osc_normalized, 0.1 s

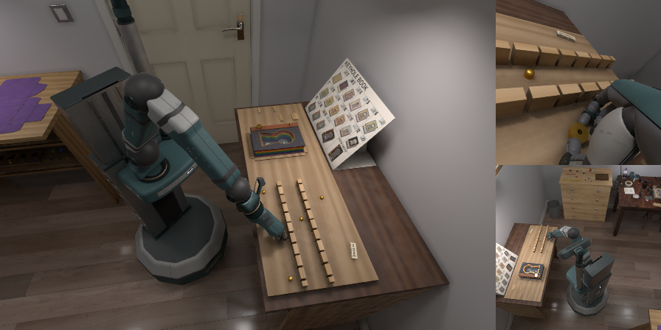R 594 99 15, 2 19 -98, 99 -11 0, 9, tips 17 29 106, 18 63 108, 6 44 68. Base. Camera 755 -225 811, -41 48 -77, 78 63 -2

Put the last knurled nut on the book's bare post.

[0.000, 0.000, 0.026, 0.000, 0.000, 0.000, 1.00, 0.000, 0.000, 0.000, 0.000, 0.000, 0.000, 0.000, 0.000, 0.000, 0.000, 0.000, 0.000]
